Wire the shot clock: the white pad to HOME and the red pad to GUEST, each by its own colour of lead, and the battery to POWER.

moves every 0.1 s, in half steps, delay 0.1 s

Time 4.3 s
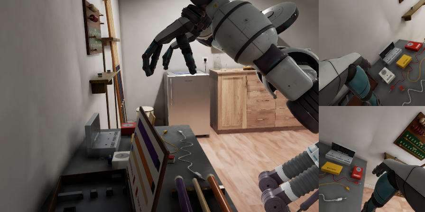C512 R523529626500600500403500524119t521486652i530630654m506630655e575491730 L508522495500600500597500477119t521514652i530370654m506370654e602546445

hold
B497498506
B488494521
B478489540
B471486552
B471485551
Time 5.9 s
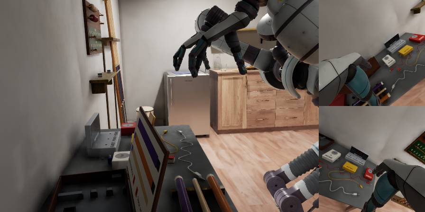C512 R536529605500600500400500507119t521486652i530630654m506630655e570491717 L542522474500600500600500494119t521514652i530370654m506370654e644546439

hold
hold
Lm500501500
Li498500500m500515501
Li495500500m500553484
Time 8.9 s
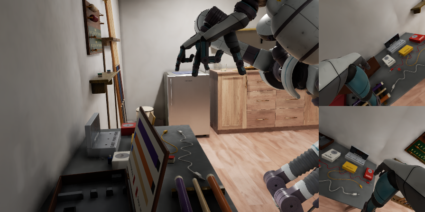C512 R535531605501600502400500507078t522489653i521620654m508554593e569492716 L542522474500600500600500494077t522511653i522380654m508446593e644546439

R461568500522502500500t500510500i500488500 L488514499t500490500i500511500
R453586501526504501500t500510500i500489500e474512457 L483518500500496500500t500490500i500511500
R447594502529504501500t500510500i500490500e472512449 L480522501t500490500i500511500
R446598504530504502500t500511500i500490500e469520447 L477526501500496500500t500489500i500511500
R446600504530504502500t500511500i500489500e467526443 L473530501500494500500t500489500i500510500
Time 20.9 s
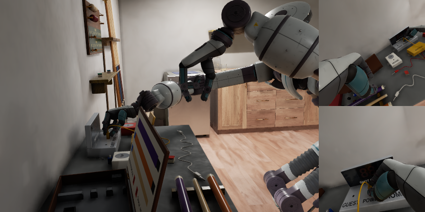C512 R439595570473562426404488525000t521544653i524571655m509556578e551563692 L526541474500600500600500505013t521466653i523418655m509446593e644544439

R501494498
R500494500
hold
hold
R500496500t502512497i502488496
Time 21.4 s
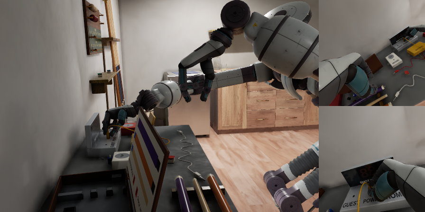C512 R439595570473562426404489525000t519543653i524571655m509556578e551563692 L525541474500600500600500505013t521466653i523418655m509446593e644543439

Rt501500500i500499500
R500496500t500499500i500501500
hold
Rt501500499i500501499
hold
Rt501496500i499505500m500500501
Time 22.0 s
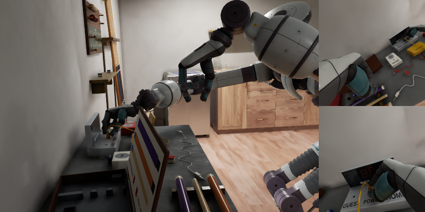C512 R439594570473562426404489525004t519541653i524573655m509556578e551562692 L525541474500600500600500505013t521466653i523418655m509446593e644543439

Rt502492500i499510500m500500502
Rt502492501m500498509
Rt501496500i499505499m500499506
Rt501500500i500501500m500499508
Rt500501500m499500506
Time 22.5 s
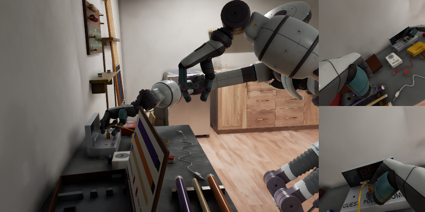C512 R439594570473562426404489525015t521533653i523583655m509554586e551562692 L525541474500600500600500505013t521466653i523418655m509446593e644543439

R500496503i500499500m499500506 L500502500
R503490507m500500503 L500504500499500502500
R506476516503500500500m500500502e501476520 L500510503497500500500
R513462526e502466533 L500514503496500499500
R525450534510498500500e505450545 L501522506494498501500
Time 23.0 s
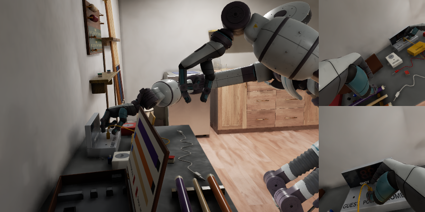C512 R440591572473563427404488525014t521534653i523582655m509554592e552559695 L525542474500600499600500505013t521466653i523418655m509446593e644545439

R545450536522496500500e506434548 L500528507493498500500
R559452531533494501500e506418543 L501536508490496500500
R566460524539492500500e506416533 L501542508488496499500
R568470521542492500500e506418523 L500548510487496501500
R568474518542492500500e506420516 L500548510487496501500
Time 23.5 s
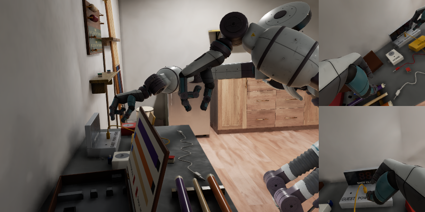C512 R453580580475577442403482518014t521534653i523582655m508554593e553541705 L526551476500600491600501508013t521466653i523418655m509446593e644549440

R568480521542492500500e506426512 L502548511487496501500
R569486519542492500500e507428505 L501550513488496499500
R569492519542492500500e508432503 L499548512487498501500
R571498518542492500500e506434495 L499548512487498501500
R571504520543492498500 L500550510487496501500
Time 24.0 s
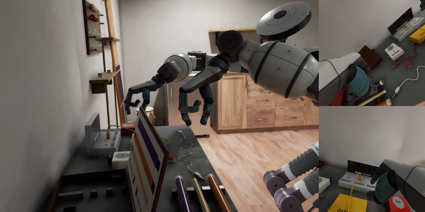C512 R470576587476593470403477505014t521534653i523582655m508554593e555524707 L526563478500598480599502511013t521466653i523418655m509446593e645553440

R571504518542492500500 L500546510487496501500
R572510519542494500500e504446481 L502550511487496498500
R571514518542494500500 L501548513487496501500
R571512518543492498500 L499550512487496501500
R569512519543492498500e502454470 L500550510487496501500
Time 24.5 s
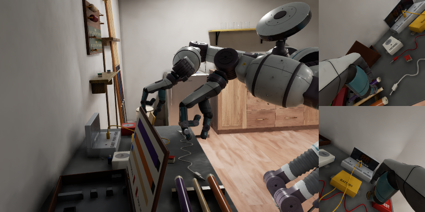C512 R489579593476597503403477490014t521534653i523582655m508554593e556511704 L526576481501595468599504514013t521466653i523418655m509446593e645551440

R569514519543494501500e501452464 L500548510487496501500
R571516518543494501500e500454458 L502548511487498501500
R571518518542494500500e499458456 L500550510488498499500
R571522518542494500500e498462450 L499550512488496499500
R568530518542492500500e496472443 L499544512488496499500
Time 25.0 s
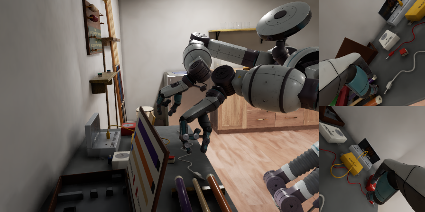C512 R507582599474590535404482477014t521534653i523582655m508554593e557500695 L526588482502591458598505517013t521466653i523418655m509446593e642538440

R565542516542492500500e493480434 L500540510490498500500
R552554512539494500500e488494430 L500534507492498501500
R541568507537496499500e483508427 L499528504494498501500
R527566504530496499500 L499518504496498499500
R516550501520496499500 L499512504
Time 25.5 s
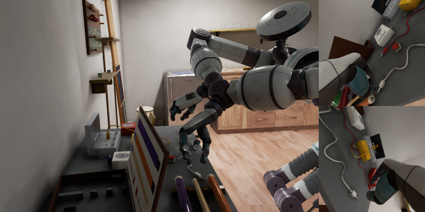C512 R520594604471574561406491467014t521534653i523582655m508554593e554500679 L526597484503587451598507519013t521466653i523418655m509446593e635524442

R509526501510498500500 L500506503
R504510501
hold
R500500500500500500500
hold
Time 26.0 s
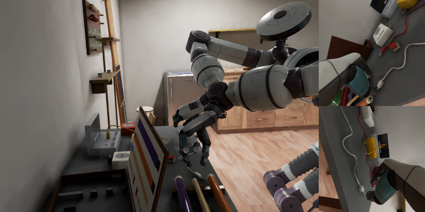C512 R522598604470569565407493465014t521534653i523582655m508554593e553502676 L526598485504587450598507519013t521466653i523418655m509446593e634523442

R500504500 L500504500
R503512500 L500512500
R503524500 L500524500
R503536500e493520485 L500536500
R502540501e493520485 L500536500499502502500
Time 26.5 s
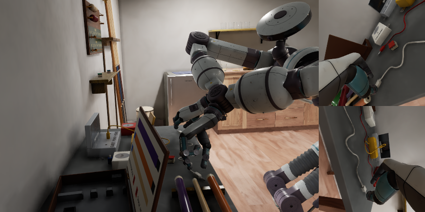C512 R522603604470569566407493465014t521534653i523582655m508554593e552504674 L526603485504587450598507519013t521466653i523418655m509446593e632522443

R500532500 L500530500
R500520500 L502520501
R501510498 L502510501
R502506501 L500508500
L500506497
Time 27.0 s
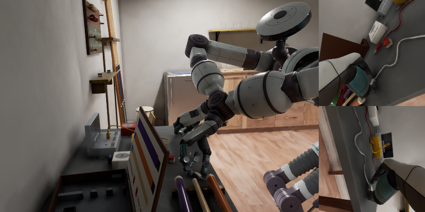C512 R522608604470569566407493465013t520535653i523582655m508554593e551507673 L526607485503586449598507519012t520465653i523418655m509446593e631522443

R499504502t502499500
Lt503502500
Rt503498501
Rt502502500i500497500 Lt502496500i500504500
R497506500t502503500i500496500 Li500506500
Rt502504500
Ri500496500 Lt502496500i501506500
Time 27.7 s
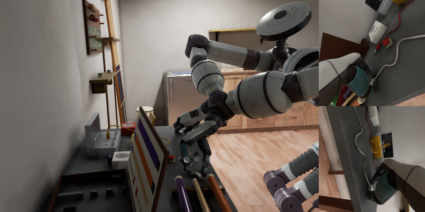C512 R523608604470569566407493465011t519536653i523579655m508554593e550508673 L526607485503586450598507519008t520463653i523423655m509446593e631522443

Rt503504500i501495500 Lt502496500i501506500
Rt503505500 L498506499t502495500i501506500
R499502502i501494500 L498502499t502495500i501506500
R499496502t502504501i501493500 L498496499t502499500i500502499
R499484502t502504500i501493499 L498480499502498501500t502493498i501508497m500500498
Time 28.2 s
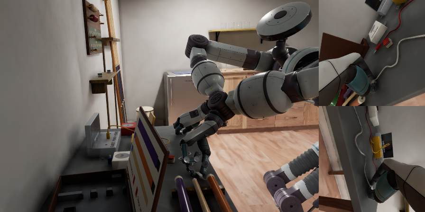C512 R522608604470569566407493465004t520541653i524576656m508554593e551507673 L526607485503586450598507519003t520461654i524429656m509446593e631522443

R500468500t501505500i501493500 L502460501503498502500t502487496i502513495m500501496
R497452500491502499500t501506498i501493498m500500499e512470525 L505442503511496505500t501490497i501509497
R491440499481504496500t502512496i502487495m500500496 L507434505521494512500t502493498i501506498m500500496
R482434497473504493500t502517494i503483493 L507434505529490515500t502493498i501507498m500500496
R477438498470504491500m500500496 L504442505530490516500m500500496e546640498
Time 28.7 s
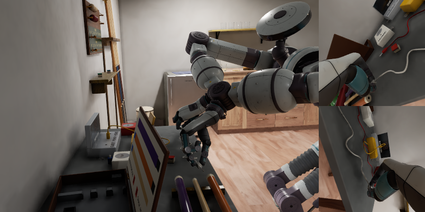C512 R521597604472575560406491467000t521542653i524571655m508554590e553502682 L527595486500591459597511523001t520460653i524430655m509446588e643542439

R470442498467504491500t502517495i503483494m500500496 L497450508530490516500t502490497i501509497m500500496e528602505
R464450499466506493500m500500496 L488458511532488517500t503488497i502511496m500500496e519564504
R459458496466506493500m500500496 L479464512532488517500t503489498i502510497m500500496
R456466493466506493500e513514558 L472470512532490517500t503493498i501506498m500500496
R451472493466504493500t503517495m500500496e513518555 L467478516532490517500m500499497
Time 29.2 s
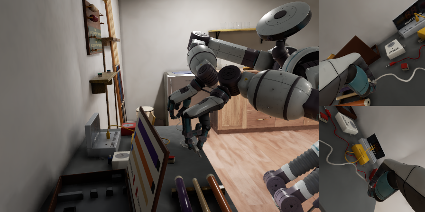C512 R513585602480591536404490474000t520543653i525571655m508554584e557503700 L524583490488598486592516536001t519460653i525431655m509446582e647559441

R447476492466504493500e511524551 L461484517533488518500
R444480493466504493500m500500497 L459486517535488517500m500498499
R442482492464504492500m500501498 L459488517532490517500t502492498m500499499
R442486492464504492500 L457490519532490517500t502490498i501508497
R442488492466506493500e503542534 L457492519533490518500t503488497i502510496
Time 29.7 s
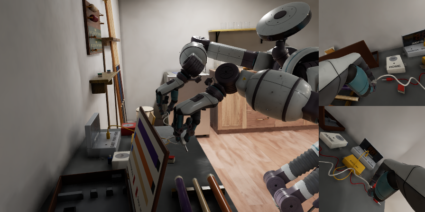C512 R499579598488599508402490481000t520543653i525571655m508555580e559511711 L513579495473596512585517550002t520460653i525431655m509444579e645562441

R442488492465506495500e504538529 L457492519533490518500t503487497i502512496
R442488492465506495500e502536526 L456494518533490518500t503485496i502513496
R444490493466504493500e503542524 L456494521533490518500t503484495i502514495
R444490490464504492500e500544517 L455492520533488518500t504486496i502513495
R442488492463506494500e500544514 L455496520533488518500t504484495i502515494
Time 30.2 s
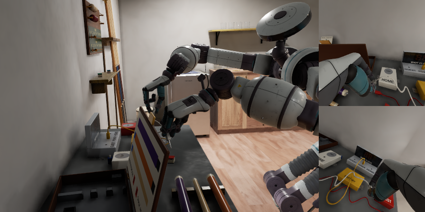C512 R485576595494598479401491489000t520543653i525571655m508555579e560521716 L501577501457583536578513562001t519459653i525431655m509444579e642571444

R442490492465506495500e499544512 L452498520533488518500
R444494490466504493500e499544509 L449506521533490518500
R442492489466504493500t504517495m500501499 L442510520531490519500t504486496i502513495
R439496489466506493500 L441522522529490518500t505484496i503514495
R438500488465506495500 L443532519524490514500
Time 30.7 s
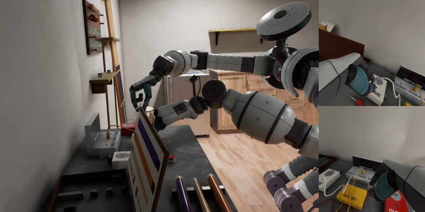C512 R470573591499587451400496495000t520543653i525571655m508556579e559531717 L487577507442563552570505572001t519459653i525431654m509444579e633592453

R440506488467506494500 L448538515518494510500i502514495
R451512490472504495500e492542487 L454536510513496506500
R461514492480504498500 L464532506508496506500
R476512496487502498500 L478524504507496505500t505486496i502513495
R488508496493502500500 L488512504t504491497i501508497
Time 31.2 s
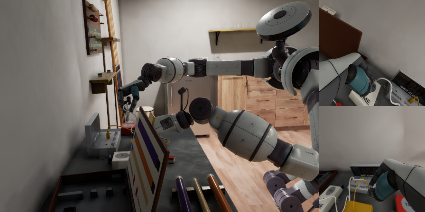C512 R457575588500574432400500500000t520543653i525571655m508556579e557541714 L475585510435551557566501575001t519459653i524431655m509444579e627605463

Lt504494498i501506498
L500500500
R500500500
hold
hold
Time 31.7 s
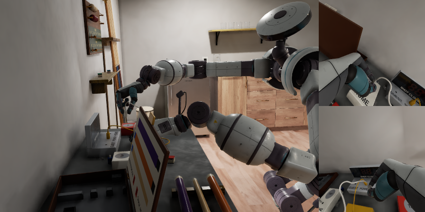C512 R457575588500572431400500500000t520543653i525571655m508556579e557542714 L474586510435550557566500576002t520460653i525431655m509444579e627606464

hold
L500500500
hold
hold
hold
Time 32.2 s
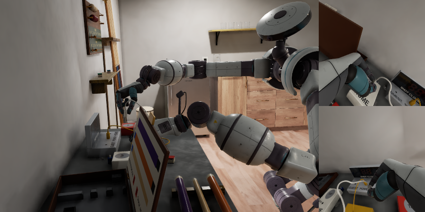C512 R456576588500572431400500500000t520543653i525571655m508556579e557542714 L474586510435550557566500576002t520460653i525431655m509444579e627606464

hold
Rt505517495i502484494
R496500499
R486500500500504500500 L500502497
R470502498500508500500 L501504496500500503500
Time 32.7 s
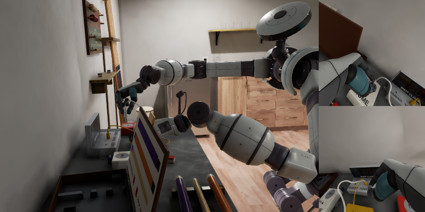C512 R456575588499572431400500501000t521543653i524571655m508556579e556542713 L474586510435550557566500576002t520460653i525431655m509444579e627606464

R447504495500516500500e485496465 L500508493e510500497
R433512495500522500500e480498452 L502512494500500503500
R431522494500526500500e481506450 L501514496
R443534497500524500500e485514458 L501514498
R464540499500520500500e491518471 L498510499
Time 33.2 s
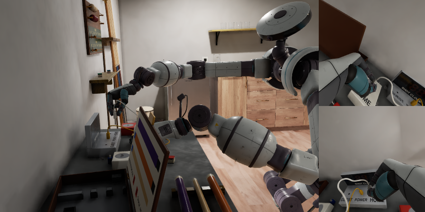C512 R441579587489572432401501517000t521543653i524571655m508556579e552543703 L474588509434549557566501576002t520460653i525431655m509444579e629607463

R481534499499514502500e496518485 L500506500
R493526500500510503500 L502506501
R496514499
L500502500
R500502500500502500500
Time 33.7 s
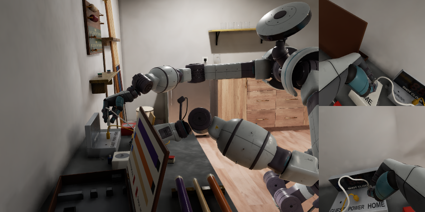C512 R437585587482572433403500525000t521543653i524571655m508556579e552546700 L474590509434549557566501576002t520460653i525431655m509444579e630608464

R500500500
hold
hold
hold
R502502501
R504504505
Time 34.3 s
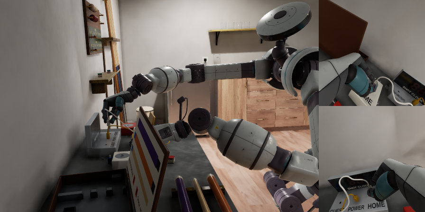C512 R437586587482572433404500526000t521543653i524571655m508556579e552547700 L474590509434549557566501576002t520460653i525431655m509444579e630608464

R505510511
R505514513
R502518511
R501516506
R500510500
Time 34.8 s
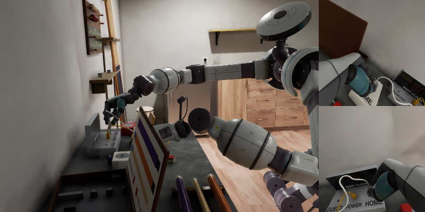C512 R438589589482572433404500526000t521543653i524571655m508556579e552549702 L474590509434549557566501576002t520460653i525431655m509444579e630608464

R500506500
hold
R500502500
hold
Lt502492498i501506498
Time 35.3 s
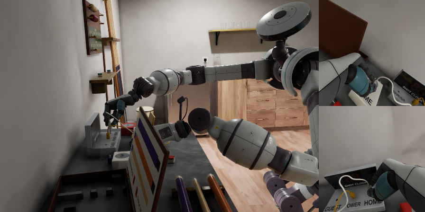C512 R438590589482572433404500526000t521543653i524571655m508556579e552549702 L474590509434549557566501576002t520460653i525431655m509444579e630608464

Rt503521493i503481493 Lt501491498i501507498
R500502500t504528489i505473489 L500502500t502487497i502511497
R500506500t505529489i505472488 L500504500i502511496
R499512502t505530488i505471487 L500512500t503487497i502512496
R499518502 L500520500
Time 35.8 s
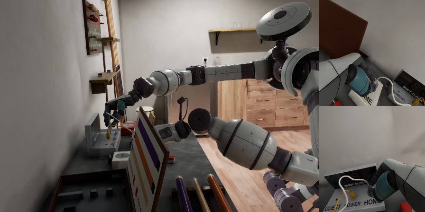C512 R438591589482572433403500526000t521544653i526571655m508556579e553550702 L474591509434549557566501576001t520459653i525431655m509444579e630608464

R499524502e500508497 L500526500
R498530499e500506497 L499528502t502485495i502514495
R498528499e500508497 L497524500t502483495i502517494
R498526499t505528489 L497524500t503480493i503519492
R497530498 L497524500t503477492i504522491
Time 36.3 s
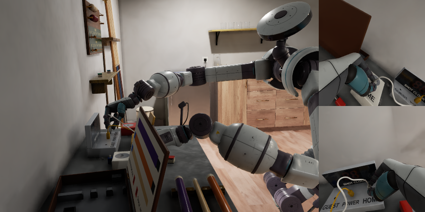C512 R438594590481572433404499526000t522545653i527571656m508556579e553551702 L475595509433548557566502575001t521459653i524431655m509444579e631610465

R498532496 L496526502t503475491i505525490
R498532496 L494526501t503472490i504527488
R498528496 L494524501
R498526496 L497524500
Lt503472489
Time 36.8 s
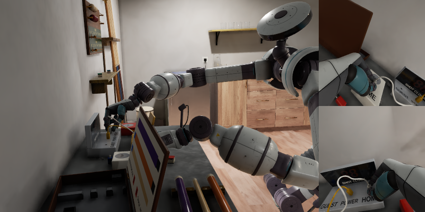C512 R438596590481572433404499526000t523545653i527571656m508556579e553553702 L475596509433548557566502576000t521458653i524431655m509444579e632611466

R498524496 L496524499
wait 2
R498520496 L496520499
R500516497 L496516499
R500508497 L497508500
R500502497 L497500500
R500498497 L497496500
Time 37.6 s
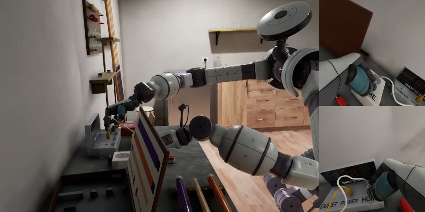C512 R438596590481572433404500526000t522545653i527571656m508556579e553553702 L475596509433548557565502576000t521458653i524431655m509444579e632611466

R498496499 L498494499
R500496500 Lt505473490i505528487
R500496500
Rt506528489i503470486
hold
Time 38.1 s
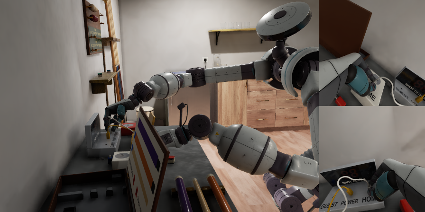C512 R438596589482572433404500526000t521544653i527571656m508556579e553553702 L474596509434549557566501575000t520458653i526431655m509444579e631611466

L500498500500500500500
hold
L500498500
Lt506473489
L500500500500500500500
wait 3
Rt507527490i505472488 Lt505475491i503527487
Rt503513496i502486495 Lt503487496i501513495
Rt499500500i499500500 Lt501500500i500500501
Rt500499500i499501500 Lt500501500i500499500
